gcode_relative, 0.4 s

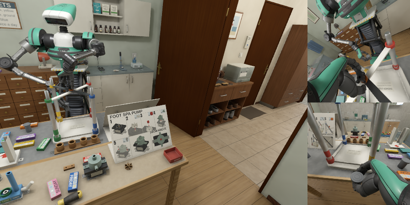R 296 20 97, -7 57 -82, 99 12 -1, 20, tips 15 28 124, 24 62 126, 6 63 125, -10 43 56, -22 42 51. L 508 148 360, 0 1 -100, 78 63 0, 48, tips 15 -15 124, 24 -78 125, 7 -78 125, -10 -40 66, -21 -39 59. Base. Camera 1582 509 772, -88 19 -44, 17 98 8

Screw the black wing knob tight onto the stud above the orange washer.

T1 G91 G1 X0.0 Y0.0 Z0.0 A0.0 B0.0 C0.0 S5.0
T2 G91 G1 X1.6 Y-1.0 Z-0.5 A-0.2 B0.0 C41.7 S48.2
